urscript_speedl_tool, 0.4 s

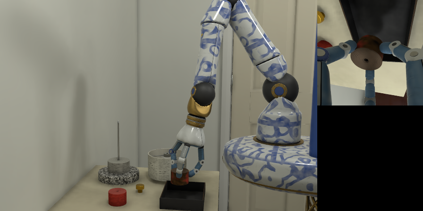R 75 393 1222, -25 97 -7, 67 12 -73, 51, tips 0 -34 146, 23 13 146, -35 20 146. Base. Camera 489, 0 15 99, 100 0 0

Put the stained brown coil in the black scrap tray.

speedl(in_tool([0.019, 0.009, 0.063, 0.00, 0.00, 0.00]), a=5)
rq_move(191)
set_thumb([0.000, 0.000, 0.000])
set_index([0.000, 0.000, 0.000])
set_middle([0.000, 0.000, 0.000])
set_base([0.000, 0.000, 0.000])
